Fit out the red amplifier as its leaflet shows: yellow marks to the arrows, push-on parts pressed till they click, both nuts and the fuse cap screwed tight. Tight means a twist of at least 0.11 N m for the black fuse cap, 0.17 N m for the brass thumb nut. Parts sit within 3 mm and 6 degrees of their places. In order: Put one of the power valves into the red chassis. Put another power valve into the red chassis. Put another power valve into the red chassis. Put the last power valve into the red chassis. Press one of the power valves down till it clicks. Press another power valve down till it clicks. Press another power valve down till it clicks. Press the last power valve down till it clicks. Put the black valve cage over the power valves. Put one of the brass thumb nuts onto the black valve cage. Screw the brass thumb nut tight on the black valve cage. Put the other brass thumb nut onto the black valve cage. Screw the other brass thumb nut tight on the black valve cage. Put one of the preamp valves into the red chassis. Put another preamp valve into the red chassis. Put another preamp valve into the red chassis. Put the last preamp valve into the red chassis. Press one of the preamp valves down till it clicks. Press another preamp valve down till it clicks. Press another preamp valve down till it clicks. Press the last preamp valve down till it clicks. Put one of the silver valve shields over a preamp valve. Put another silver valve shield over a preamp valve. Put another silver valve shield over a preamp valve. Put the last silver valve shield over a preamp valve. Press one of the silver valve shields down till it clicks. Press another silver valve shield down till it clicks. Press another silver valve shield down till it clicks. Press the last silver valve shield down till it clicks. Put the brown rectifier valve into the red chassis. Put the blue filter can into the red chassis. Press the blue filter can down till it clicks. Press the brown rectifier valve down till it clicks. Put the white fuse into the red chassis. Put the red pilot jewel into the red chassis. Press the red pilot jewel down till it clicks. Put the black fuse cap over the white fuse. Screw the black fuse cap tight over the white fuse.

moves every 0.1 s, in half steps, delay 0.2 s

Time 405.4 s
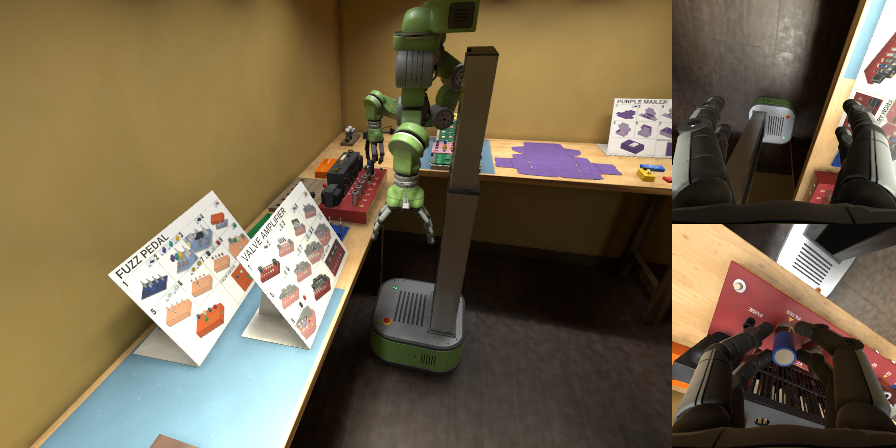C531 R535641626500600499526499403024t519481647i518520647m482521647r482479647e607600641 L537627450500600500402500518126t518574647i518426647m482426647r482574647e552587522

Rr500518494
Rm500482493r500518493
Rt500494500i500505500m500488494r500512494
Rt500493500i500507500m500490495r500510495
Ri500506500m500491495r500509495
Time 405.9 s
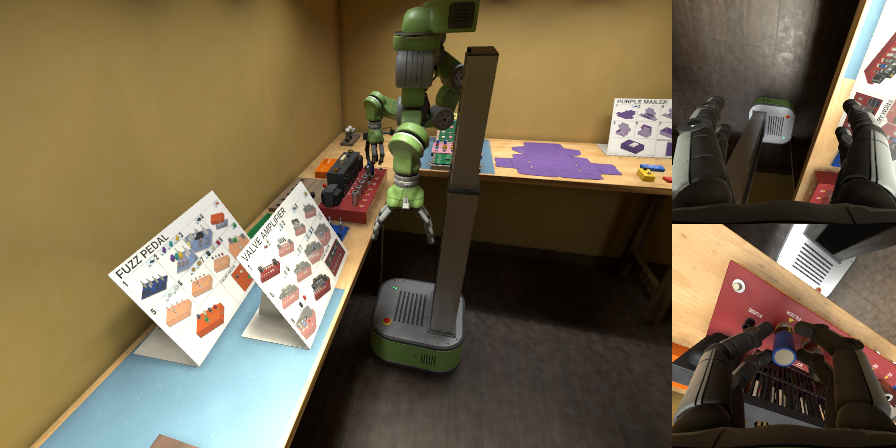C531 R535642626500600499526499403024t519481647i518520647m482521647r482479647e607600641 L537627450500600500402500518126t518574647i518426647m482426647r482574647e552587522

Rm500492496r500508496
Rm500493497r500507497
Rm500494498
Rm500495498r500506498
Rr500505499
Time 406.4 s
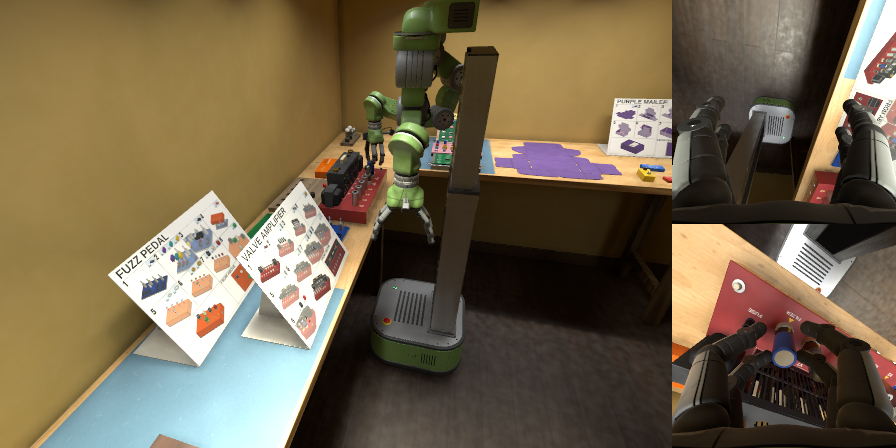C531 R535642626500600499526499403037t519474647i518526647m482522645r482478645e607600641 L537627450500600500402500518126t518574647i518426647m482426647r482574647e552587522

Rm500496499r500504499
Rm500497500r500503500
Rm500498500r500502500
Rm500498500r500501500
Rm500499500r500501500
Rr500500501
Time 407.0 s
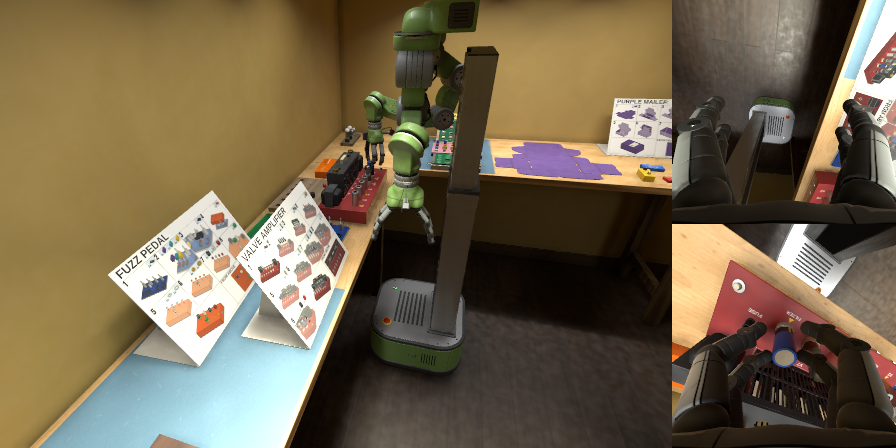C531 R535642626500600499526499403037t519474647i518526647m482523645r482478645e607600641 L537627450500600500402500518126t518574647i518426647m482426647r482574647e552587522

Rm500500501
Rr500499501
Rm500501501r500499500
Rm500502500r500497500
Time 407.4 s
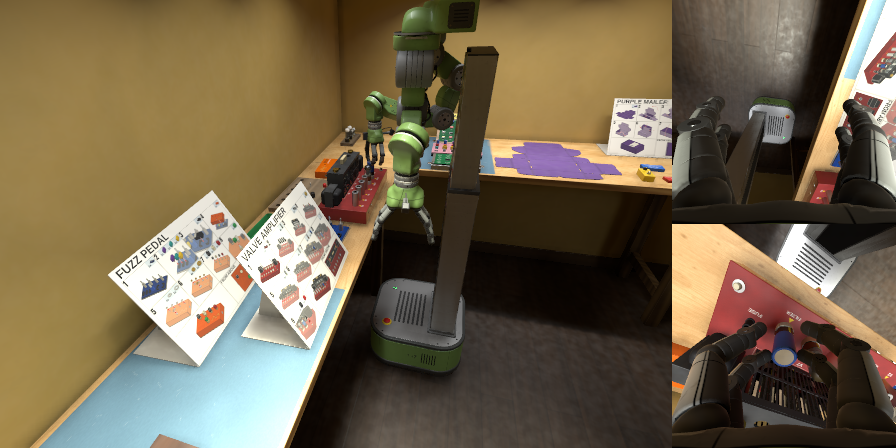C531 R535642626500600499526499403037t519474647i518526647m482523646r482477646e607600641 L537627450500600500402500518126t518574647i518426647m482426647r482574647e552587522

Rm500503500
hold
hold
hold
R500482500
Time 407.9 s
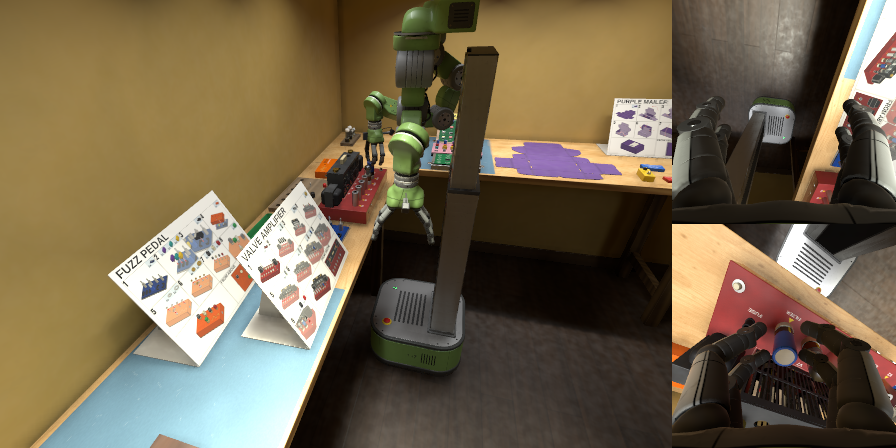C531 R535642626500600499526499403037t519474647i518526647m482526646r482474647e607600641 L537627450500600500402500518126t518574647i518426647m482426647r482574647e552587522

R500466500
R501474502
R501490502
hold
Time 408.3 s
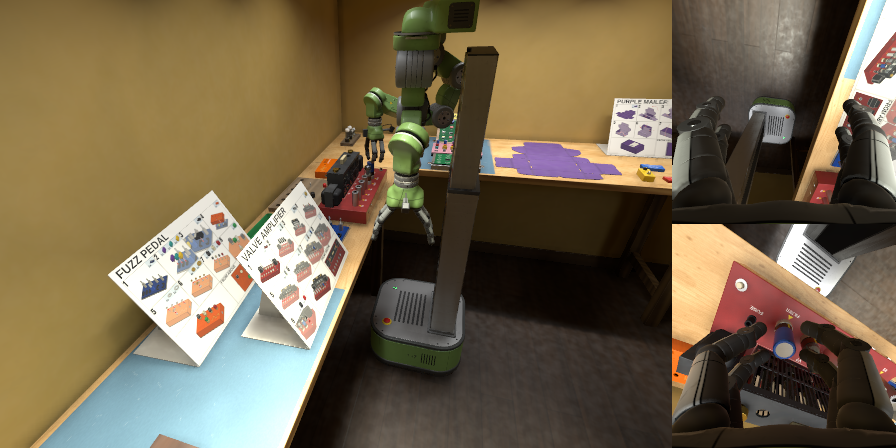C531 R535637626500600499526499403037t519474647i518526647m482526647r482474647e607598641 L537627450500600500402500518126t518574647i518426647m482426647r482574647e552587522

hold
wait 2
Rt500505500i500494500m500495500r500505500
hold
Rt500505500r500505500
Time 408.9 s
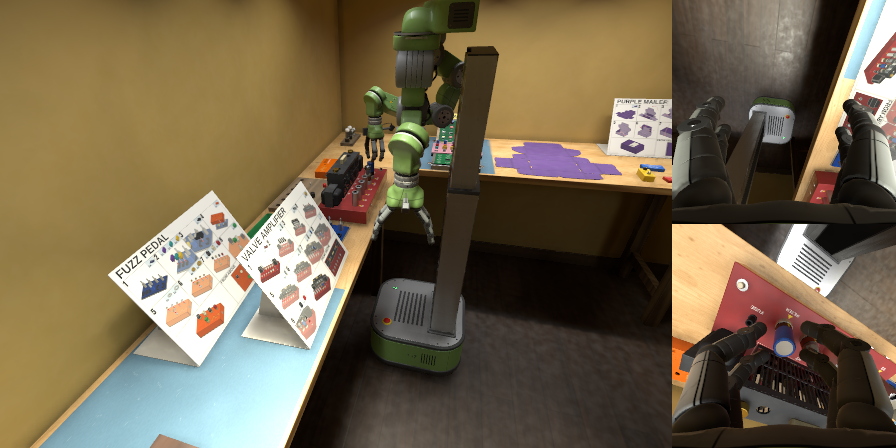C531 R535637626500600499526499403037t519474647i518526647m482526647r482474647e607597641 L537627450500600500402500518126t518574647i518426647m482426647r482574647e552587522

Rt500505500i500494500m500495500r500505500
Rt500505500i500494500m500495500r500505500
Rt500505500i500494500m500495500r500505500
Rt500505500i500494500m500495500r500505500
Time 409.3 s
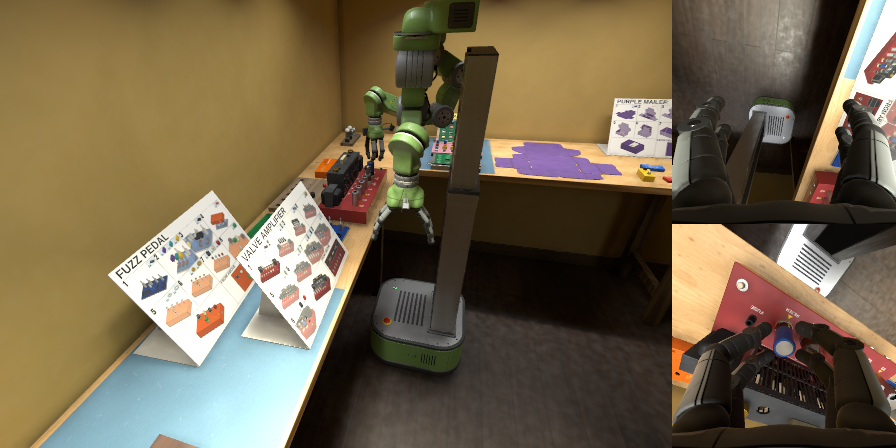C531 R535637626500600499526499403025t519480647i518520647m482521646r482479647e607597641 L537627450500600500402500518126t518574647i518426647m482426647r482574647e552587522

Rt500505500i500494500m500495500r500505500
Rt500505500i500494500m500495500r500505500
Rt500505500i500494500m500495500r500505500
Rt500505500i500494500m500495500r500505500
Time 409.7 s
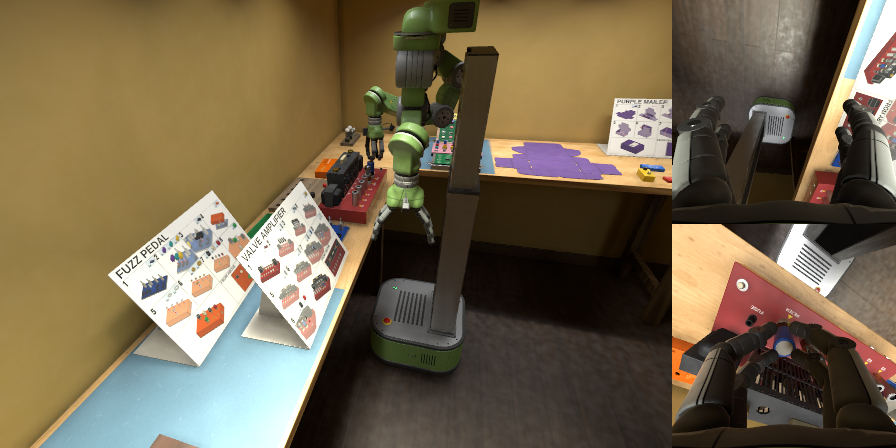C531 R535637626500600499526499403010t519487647i518513647m482515647r482486647e607597641 L537627450500600500402500518126t518574647i518426647m482426647r482574647e552587522

Rt500505500i500494500m500495500r500505500
Rt500505500m500495500r500505500
Rt500504500i500497499m500495500r500505500
R501500502500502500500t500502499i500495498m500498499r500502499
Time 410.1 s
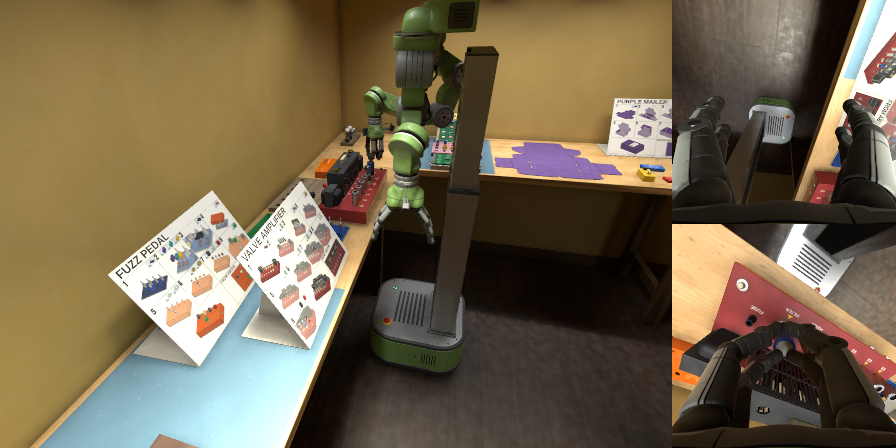C531 R535637626500600499526499403000t519492647i518507647m482510647r482490647e607597641 L537627450500600500402500518126t518574647i518426647m482426647r482574647e552587522

R503502501502508499500t500505497i500492496m500494497r500506497
R502508499503508501500
R502520499t500506498m500495498
R501528502i500493497r500505498
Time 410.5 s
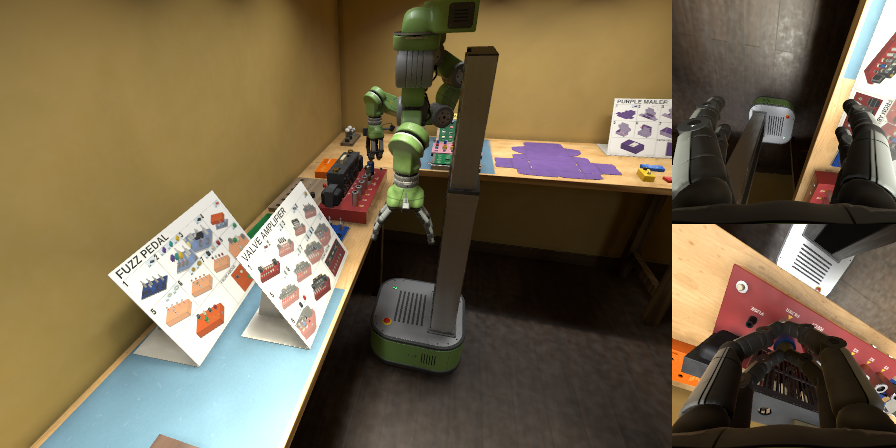C531 R535637626501600500523500403000t519494647i518506647m482507646r482494646e607597641 L537627450500600500402500518126t518574647i518426647m482426647r482574647e552587522

R504534502
R502542503t500505498
R502552503t500504498i500493497
R500556504500500493500i500494497
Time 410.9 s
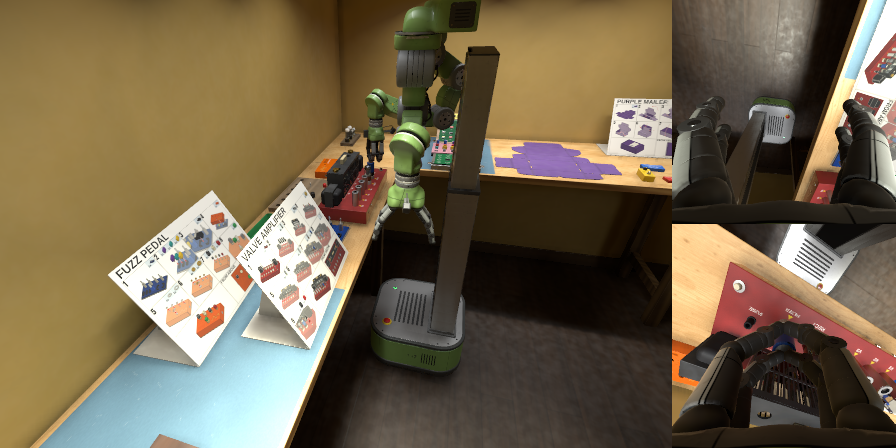C531 R535639626497600500522501402000t519494647i518506647m482506644r482493644e607600641 L538627450499600500402500519126t518574647i518426647m482426647r482574647e552587522

R492502503499500498500 L491500504
Rt500502498i500496497m500496502r500506502
R489506502t500499499i500500499m500500502r500502502
R499506503501500497500t500497500i500503500m500502502r500498502
